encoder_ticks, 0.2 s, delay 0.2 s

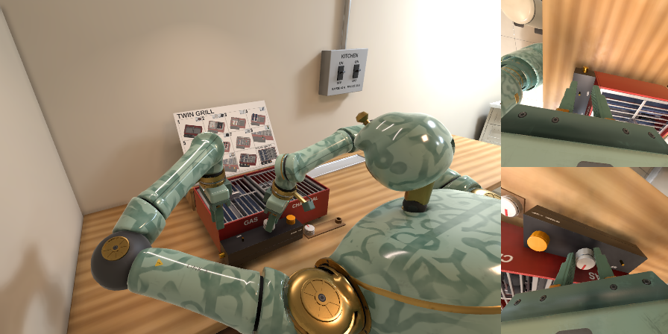R joints 129 1 -99 97 124 -84 83, 466 98 106, 21 16 -97, -60 80 0, 34. L joints 124 56 -84 110 158 -134 16, 473 268 178, 0 -1 -100, 100 -1 0, 28. Torso joints 194. Base. Camera -81 432 606, 81 -40 -43, -46 -89 -4
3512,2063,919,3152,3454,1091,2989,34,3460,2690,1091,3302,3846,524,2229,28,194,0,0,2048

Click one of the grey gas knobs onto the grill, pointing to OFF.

3504,2062,914,3155,3444,1097,2990,0,3460,2689,1091,3300,3846,523,2228,28,193,0,0,2048
